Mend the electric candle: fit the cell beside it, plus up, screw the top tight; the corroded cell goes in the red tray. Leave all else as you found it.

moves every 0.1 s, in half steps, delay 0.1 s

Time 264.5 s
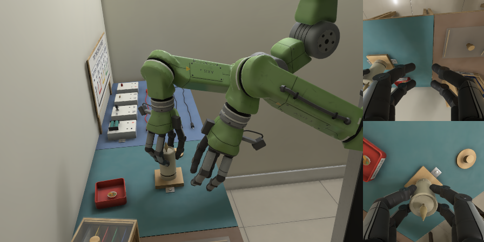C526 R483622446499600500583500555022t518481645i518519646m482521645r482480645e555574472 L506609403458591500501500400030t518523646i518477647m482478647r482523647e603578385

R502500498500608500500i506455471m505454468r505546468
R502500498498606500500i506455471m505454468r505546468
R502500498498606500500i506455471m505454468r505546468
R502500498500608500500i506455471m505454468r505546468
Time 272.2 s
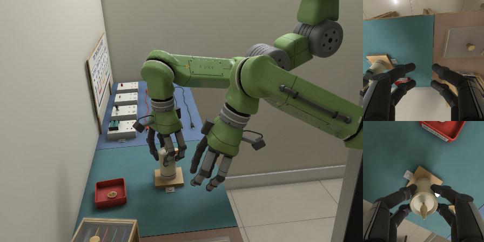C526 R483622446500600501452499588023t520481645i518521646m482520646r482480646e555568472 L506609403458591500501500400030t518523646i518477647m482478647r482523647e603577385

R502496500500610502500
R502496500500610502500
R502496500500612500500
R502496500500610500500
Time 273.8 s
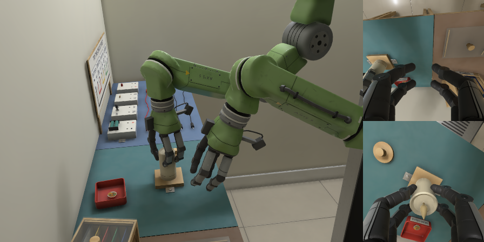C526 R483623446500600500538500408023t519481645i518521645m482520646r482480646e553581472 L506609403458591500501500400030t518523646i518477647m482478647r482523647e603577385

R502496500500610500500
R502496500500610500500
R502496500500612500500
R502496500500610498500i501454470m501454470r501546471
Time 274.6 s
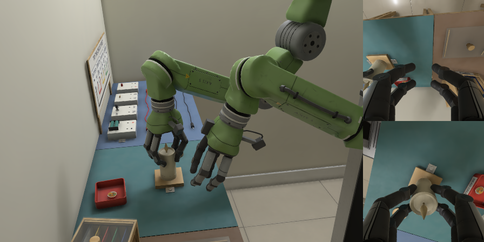C526 R483623446500600500406500467023t519481645i518521646m482520646r482480646e552586471 L506609403458591500501500400030t518523646i518477647m482478647r482523647e603577385

R502496500500604500500i501454470m501454470r501545471
R502496500500588500500i501454470m501454470r501545471
R502496500498568500500i501454470m501454470r501545471
R502496500498546500500i502454470m502454470r502545471
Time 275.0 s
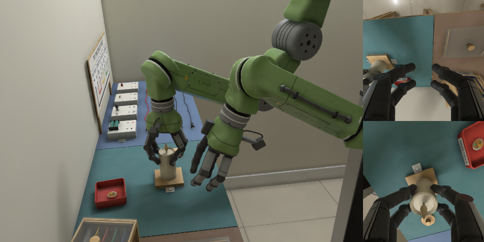C526 R483623446500600501407500535023t519481645i518521645m482520646r482480646e551587471 L506609403458591500501500400030t518523646i518477647m482478647r482523647e603577385

R502496500500528500500i502454470m502454470r502545471
R502496500500516500500i502455471m502453470r502545471
Ri502455471m502453470r502545471
Ri502455470m502453469r502545471
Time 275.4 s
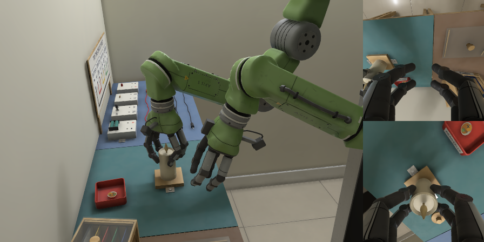C526 R483623446500600500413500549024t518480646i518520645m482521646r482481646e551587471 L506609403458591500501500400030t518523646i518477647m482478647r482523647e603577385

Ri502455470m502453469r502545471
Ri502455470m502453469r502545471
Ri502455470m502453469r502545471
R502494500i502455470m502453469r502545471
R502492500i502455470m502453469r502545471
Ri502455470m502453469r502545471
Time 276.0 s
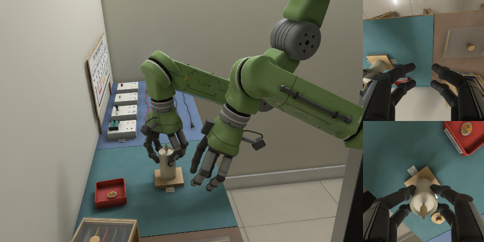C526 R483623446500600500413500549024t518480646i518520645m482521646r482481646e551587471 L506609403458591500501500400030t518523646i518477647m482478647r482523647e603577385

Ri502455470m502453469r502545471
Ri502455470m502453469r502545471
Rt500529485i501460477m501458476r501540477
Rt500513495i501481493m501480493r501518493
Rt500499500i500500501m500500501r500500501
Rt500499500i500501500m500501500r500499500
Rt500499500i500501500m500501500r500499500
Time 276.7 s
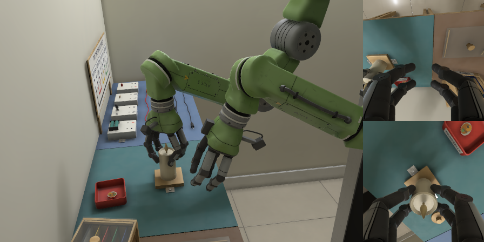C526 R483622446500600500413500550029t518477646i518522647m482524647r482478647e551587471 L506609403458591500501500400030t518523646i518477647m482478647r482523647e603577385

Rt500499500i500501499m500501499r500499499
Rt500496500i500503499m500503499r500496499
Rt500492500i500508499m500507499r500492499
Rt500494500i500508500r500491500
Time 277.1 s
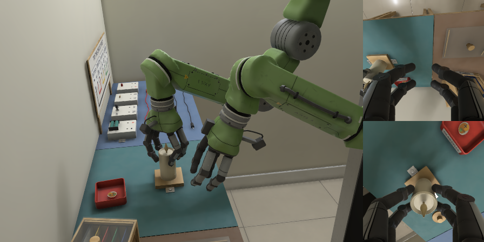C526 R483622446500600500414500552034t518474646i518524646m482526646r482475646e551587471 L506609403458591500501500400030t518523646i518477647m482478647r482523647e603577385

Rm500504500r500495500
Rt500498501m500502501r500497501
R502492500t500493500i500507500m500507500r500494500
R502480500t500493500m500507500r500493500
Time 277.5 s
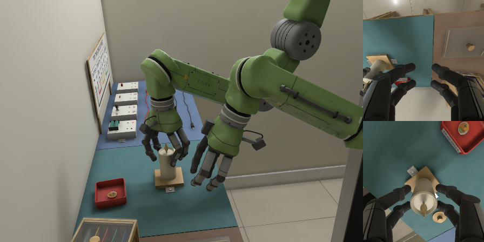C526 R483622446500600500415500552047t518469647i518531646m482532647r482468646e551586471 L506609403458591500501500400030t518523646i518477647m482478647r482523647e603577385

R502460500500498500500r500495500
R502440502500494500500
R504422508500490506500
R509408520501486514500
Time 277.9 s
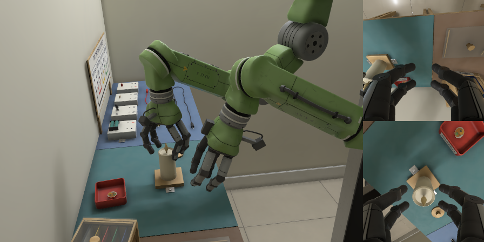C526 R483613446500600500413500549059t518462646i518537646m482538646r482462646e551576471 L506609403458591500501500400030t518523646i518477647m482478647r482523647e603577385

R518418545501486520500
R527452577501486524500
R532484599501488528500e578534543
R533502607501494528500
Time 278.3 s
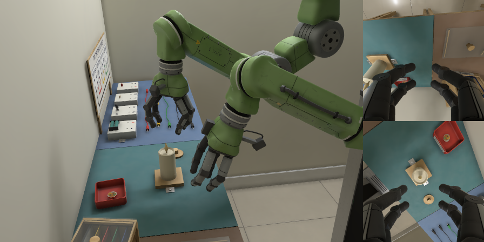C526 R487599458485599500409486540059t518462646i518537646m482538646r482462646e564576478 L506609403458591500501500400030t518523646i518477647m482478647r482523647e603577385

R532504601501500528500
R530504589501502524500
R523504567501502518500 L500500500
R514502543499504512500
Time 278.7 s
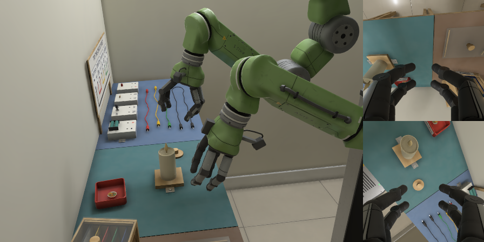C526 R493600478466594499413469539059t518462646i518537646m482538646r482462646e579585484 L506609403458591500501500400030t518523646i518477647m482478647r482523647e603578385

R509500524
R504500510500502502500
hold
hold
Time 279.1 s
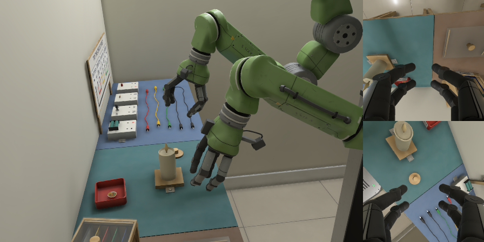C526 R494601483463593499415466541059t518462646i518537646m482538646r482462646e581586484 L506609403458591500501500400030t518523646i518477647m482478647r482523647e603578385

hold
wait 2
R502500498
hold
R502500500
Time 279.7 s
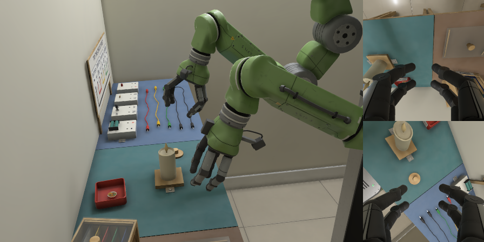C526 R494601482463593499415466541059t518462646i518537646m482538646r482462646e581586484 L506609403458591500501500400030t518523646i518477647m482478647r482523647e603578385

hold
hold
hold
hold
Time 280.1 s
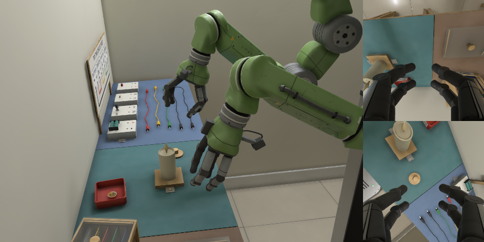C526 R494601482463593499415466541059t518462646i518537646m482538646r482462646e581586484 L506609403458591500501500400030t518523646i518477647m482478647r482523647e603578385

hold
hold
hold
hold
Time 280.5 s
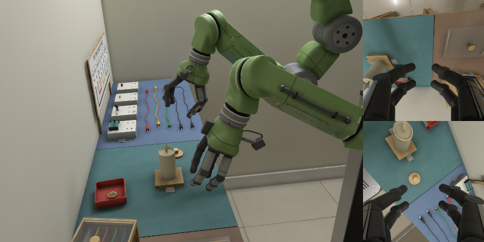C526 R494601482463593499415466541059t518462646i518537646m482538646r482462646e581586484 L506609403458591500501500400030t518523646i518477647m482478647r482523647e603578385

done
